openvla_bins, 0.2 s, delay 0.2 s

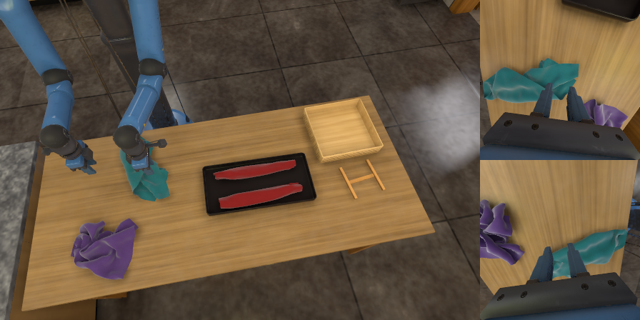R -566 27 1046, 2 44 90, -19 -88 44, 30. L -345 30 1047, 2 44 90, 18 88 -44, 30. Base. Camera 1121, -2 -44 -90

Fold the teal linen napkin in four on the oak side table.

128 128 128 128 128 128 81 129 128 127 128 128 128 81 128 128 128
